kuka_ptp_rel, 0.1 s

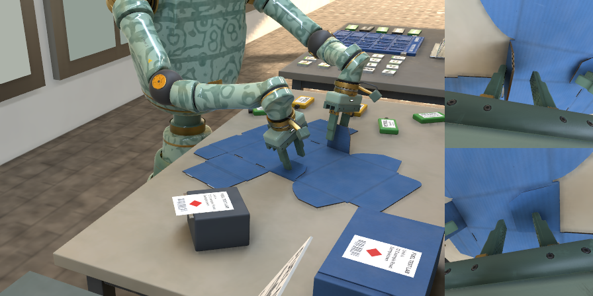R joints 53 12 -40 66 88 -104 61, 559 -73 31, -1 41 -91, 3 -91 -41, 45. L joints 60 17 -54 70 93 -107 75, 559 98 51, 0 -23 -97, 2 -97 23, 41. Torso joints 330. Base. Camera 1364 -1011 589, -70 60 -40, 65 76 0

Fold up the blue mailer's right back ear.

R: PTP_REL {A1 0.03, A2 -0.06, A3 -0.07, A4 0.05, A5 -0.05, A6 -0.03, A7 0.14}
L: PTP_REL {A1 -0.80, A2 -1.08, A3 1.04, A4 -1.03, A5 -0.07, A6 2.54, A7 -2.14}
L: GRIP(50.2)
